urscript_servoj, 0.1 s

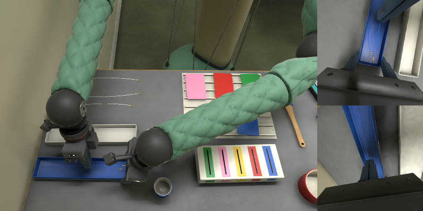R joints 55 -8 -46 41 37 -68 85, 997 188 896, 23 27 -94, -74 -58 -34, 1. L joints 42 33 -46 72 62 -66 -30, 936 274 868, 26 -33 -91, -78 -63 0, 60. Torso joints 885. Camera 1029 472 1590, -38 -31 -87, -64 77 1
servoj([0.9533, -0.1401, -0.8095, 0.7118, 0.6537, -1.1845, 1.4822]) # right
rq_move(254) # right
servoj([0.7370, 0.5788, -0.8086, 1.2567, 1.0789, -1.1502, -0.5198]) # left
rq_move(117) # left
set_torso([0.885])

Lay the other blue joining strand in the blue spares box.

servoj([0.9485, -0.1512, -0.8068, 0.6726, 0.6503, -1.1523, 1.4646]) # right
rq_move(247) # right
servoj([0.7361, 0.5793, -0.8076, 1.2577, 1.0795, -1.1489, -0.5198]) # left
rq_move(124) # left
